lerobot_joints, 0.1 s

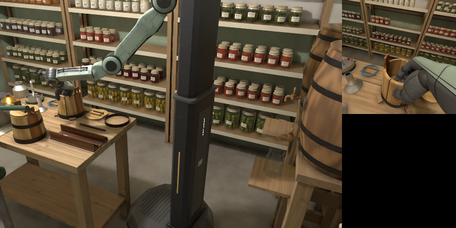R joints -32 34 48 -45 -83 132, 710 204 148, 44 3 -90, 9 -100 2, 18, tips 19 36 149, 31 73 150, 9 74 150, -14 50 71. Torso joints 823. Base. Camera -713 1124 837, 49 -75 -45, -83 -56 3
{"j1.pos": -32.4, "j2.pos": 34.3, "j3.pos": 48.4, "j4.pos": -45.3, "j5.pos": -83.1, "j6.pos": 131.8, "grip.pos": 16, "thumb_x.pos": 18.8, "thumb_y.pos": 36.5, "thumb_z.pos": 148.7, "index_x.pos": 30.5, "index_y.pos": 73.1, "index_z.pos": 150.4, "middle_x.pos": 8.5, "middle_y.pos": 74.4, "middle_z.pos": 150.0, "ring_x.pos": -14.2, "ring_y.pos": 49.8, "ring_z.pos": 70.9, "t1.pos": 823.3, "forward.pos": 0.0, "left.pos": 0.0, "turn_left.pos": 0.0}

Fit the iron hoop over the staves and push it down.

{"j1.pos": -32.4, "j2.pos": 34.3, "j3.pos": 48.4, "j4.pos": -45.3, "j5.pos": -83.1, "j6.pos": 131.7, "grip.pos": 16, "thumb_x.pos": 19.4, "thumb_y.pos": 37.6, "thumb_z.pos": 148.7, "index_x.pos": 30.5, "index_y.pos": 73.8, "index_z.pos": 150.3, "middle_x.pos": 8.5, "middle_y.pos": 75.1, "middle_z.pos": 150.1, "ring_x.pos": -13.1, "ring_y.pos": 47.8, "ring_z.pos": 77.8, "t1.pos": 823.3, "forward.pos": 0.1, "left.pos": 0.0, "turn_left.pos": 0.0}
